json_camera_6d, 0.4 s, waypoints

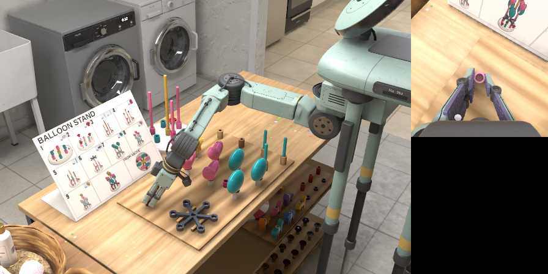R -183 202 1590, -49 72 50, 8 -53 84, 20. Base. Camera 1068, -1 -84 -54
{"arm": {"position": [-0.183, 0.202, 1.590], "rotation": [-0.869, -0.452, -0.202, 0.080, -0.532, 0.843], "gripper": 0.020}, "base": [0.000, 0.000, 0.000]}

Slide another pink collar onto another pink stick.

{"arm": {"position": [-0.183, 0.187, 1.582], "rotation": [-0.869, -0.451, -0.202, 0.080, -0.532, 0.843], "gripper": 0.000}, "base": [0.000, 0.000, 0.000]}
